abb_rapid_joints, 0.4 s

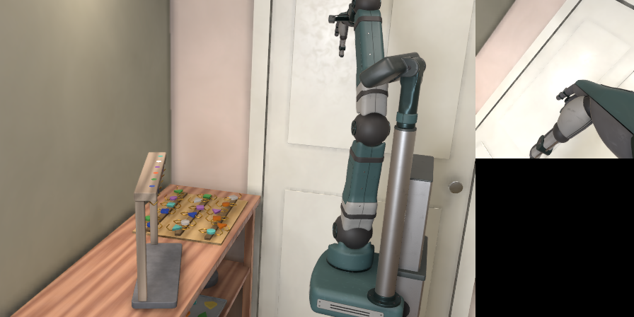R joints 67 -18 49 83 3, 188 -253 660, 22 -43 -88, 31 -82 48, 72, tips 15 -12 123, 16 105 124, 6 44 79. Torso joints 468. Base. Camera -97 1491 798, 32 -90 -30, -94 -34 3
MoveAbsJ [66.6,-17.9,49.2,83.1,3.1], vmax, fine, tool0;
g_MoveTo 71.9;
Set_thumb [15.1,-12.2,123.0];
Set_index [15.5,105.0,123.9];
Set_middle [5.9,44.4,79.2];
Set_torso [468.0];
Set_base [0.0,0.0,0.0];

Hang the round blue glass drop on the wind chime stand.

MoveAbsJ [65.7,-18.0,49.9,83.1,3.3], vmax, fine, tool0;
g_MoveTo 67.1;
Set_thumb [15.2,-6.2,124.5];
Set_index [15.3,95.9,125.2];
Set_middle [6.2,43.4,74.6];
